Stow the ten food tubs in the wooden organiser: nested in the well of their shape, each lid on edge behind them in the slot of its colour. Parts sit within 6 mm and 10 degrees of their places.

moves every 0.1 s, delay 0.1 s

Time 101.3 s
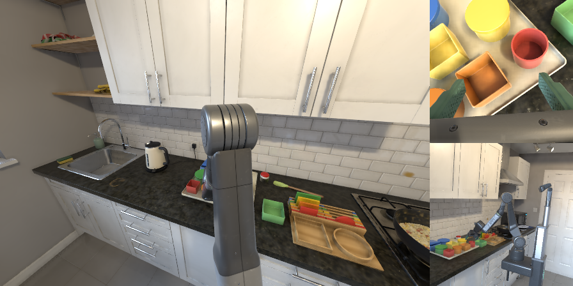C524 R517638406539577551570511430099e506522321

R440498522502470490500
R447499521501474492500
R461502518501484496500
R474504514501493499500
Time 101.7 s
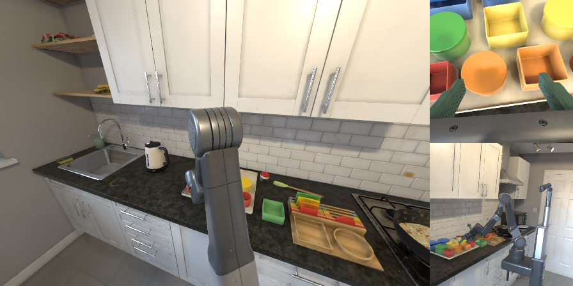C524 R492638415525571566593500464099e499524325

R488503509
hold
hold
hold
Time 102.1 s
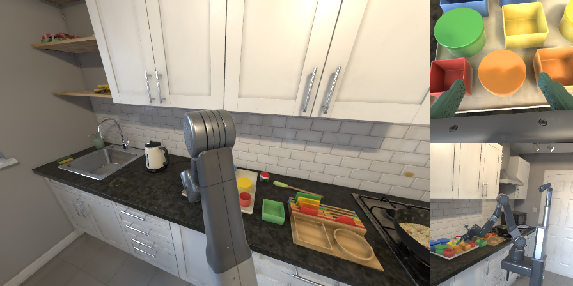C524 R487639418524571567594500467099e496526328

R501499499
hold
R502499499
R503499499
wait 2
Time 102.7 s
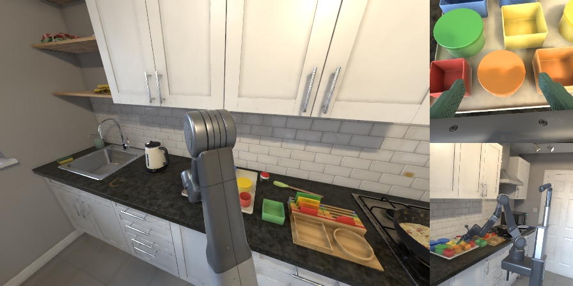C524 R488639418523571567594500467099e497526328

hold
R502507505
R504515510
R505521514
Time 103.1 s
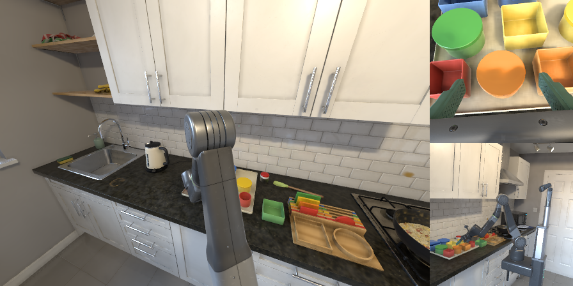C524 R488641420524571567594500467099e497527329

R505521513
R504519511
R503516508
R503514505
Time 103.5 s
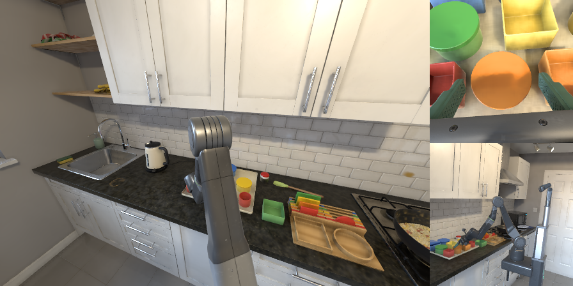C524 R490650425524571567594500467099e496532339

R502511503
R501506501
hold
hold
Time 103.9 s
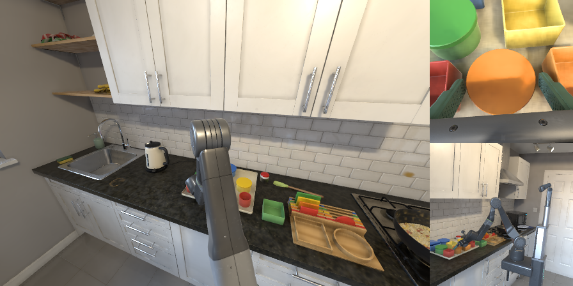C524 R490654427523571567594500467099e496535344

hold
R501499499500500500483
hold
hold
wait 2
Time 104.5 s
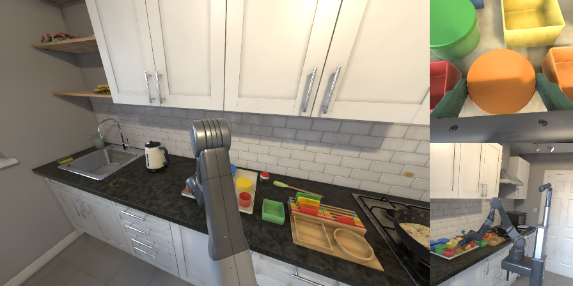C524 R490654427523571567594500467089e496535344

hold
hold
R500499499500500500504
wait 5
R501490499
R503481498
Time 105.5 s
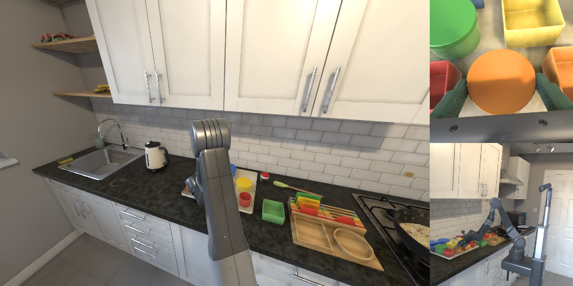C524 R490654427524571567594500467089e496535344

R515478494500504501500
R530481490500509503500
R547484486501519506500
R559487482501528508500
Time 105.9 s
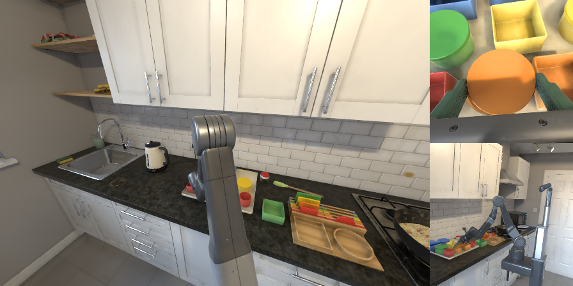C524 R497646425526571565592502461089e499531337

R566489479502533510500
R568490478502536512500
R569490477502537513500
R568490477502538514500
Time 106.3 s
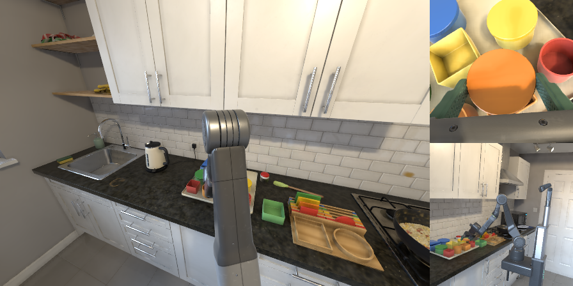C524 R523641417541575552565516425089e506526331

R567491477503538515500
R566491477504539516500
R565491478505538517500
R565491479507538518500
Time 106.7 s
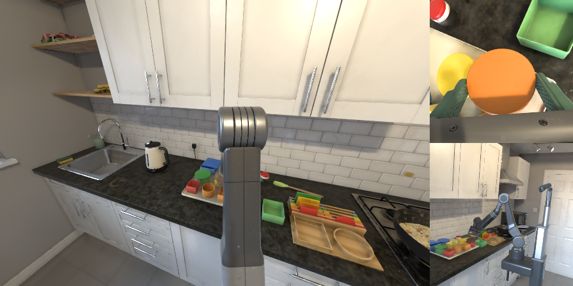C524 R551638408546584530511528405089e515524327

R564491479508537519500
R564492480510536519500
R564492481512535519500
R564493481513534519500
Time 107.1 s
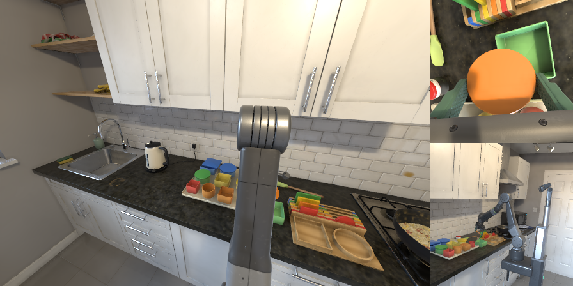C524 R578634400533592519453534419089e526523324

R563493482515532518500
R563493483517531517500
R564494484518530516500
R565496484519528515500
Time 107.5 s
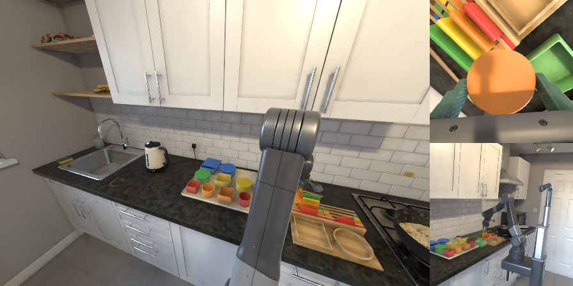C524 R605632392518594528413528459089e540525321

R565497484521526513500
R565499484522525511500
R564503483522523509500
R563508484521521507500
